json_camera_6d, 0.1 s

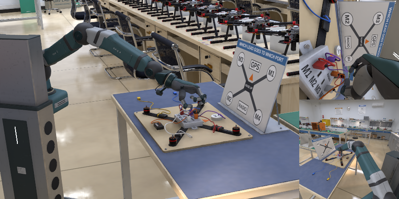R 186 30 1924, 30 83 -47, 95 -25 17, 12, tips 17 28 106, 18 66 108, 6 44 74. Base. Camera 705, -6 -95 -30
{"arm": {"position": [0.186, 0.030, 1.924], "rotation": [-0.020, 0.502, 0.865, 0.954, -0.250, 0.167], "gripper": 0.012, "thumb": [0.017, 0.028, 0.106], "index": [0.018, 0.066, 0.108], "middle": [0.006, 0.044, 0.074]}, "base": [0.000, 0.000, 0.000]}

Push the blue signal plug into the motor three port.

{"arm": {"position": [0.183, 0.005, 1.918], "rotation": [-0.012, 0.419, 0.908, 0.967, -0.228, 0.118], "gripper": 0.012, "thumb": [0.017, 0.027, 0.106], "index": [0.018, 0.066, 0.108], "middle": [0.006, 0.044, 0.074]}, "base": [0.000, 0.000, 0.000]}
